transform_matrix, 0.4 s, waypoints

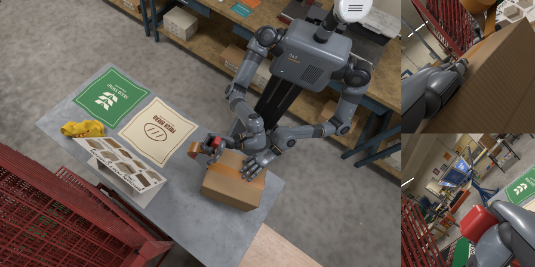R 728 -230 457, 95 -30 -10, -31 -94 -14, 14, tips 16 4 122, 24 34 75, 6 34 76, -12 30 75. L 566 -3 160, 35 -15 -92, -85 36 -39, 28, tips 58 -103 73, 33 -143 97, 6 -153 102, -22 -144 97. Base. Camera 1022 -149 1299, -40 -13 -91, -45 89 7
right matrix: 0.055 -0.314 0.948 0.728 -0.163 -0.939 -0.301 -0.230 0.985 -0.138 -0.103 0.457; gripper: 0.014; thumb: 0.016 0.004 0.122; index: 0.024 0.034 0.075; middle: 0.006 0.034 0.076; ring: -0.012 0.030 0.075
left matrix: -0.391 -0.849 0.355 0.566 -0.920 0.361 -0.150 -0.003 -0.001 -0.385 -0.923 0.160; gripper: 0.028; thumb: 0.058 -0.103 0.073; index: 0.033 -0.143 0.097; middle: 0.006 -0.153 0.102; ring: -0.022 -0.144 0.097
base: 0.000 0.000 0.000

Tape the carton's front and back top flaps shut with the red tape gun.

right matrix: 0.046 -0.313 0.948 0.727 -0.068 -0.948 -0.310 -0.197 0.997 -0.051 -0.065 0.466; gripper: 0.011; thumb: 0.019 0.006 0.123; index: 0.024 0.034 0.072; middle: 0.006 0.034 0.072; ring: -0.012 0.029 0.069
left matrix: -0.395 -0.859 0.326 0.565 -0.919 0.370 -0.136 -0.002 -0.004 -0.353 -0.936 0.153; gripper: 0.014; index: 0.032 -0.138 0.101; middle: 0.006 -0.148 0.108
